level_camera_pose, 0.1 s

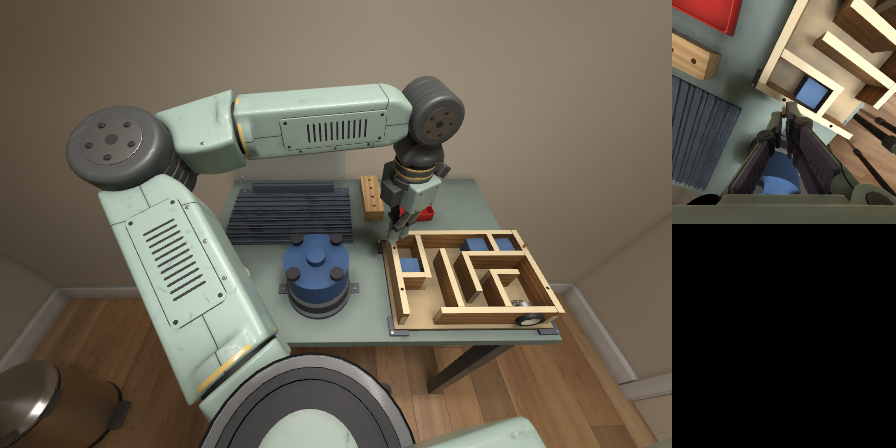R 122 410 342, -1 100 0, 51 0 -86, 4. Base. Head -14 49. Camera 543, 0 75 66, 100 0 0
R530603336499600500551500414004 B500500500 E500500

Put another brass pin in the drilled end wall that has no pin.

R531606336500600500551500414000
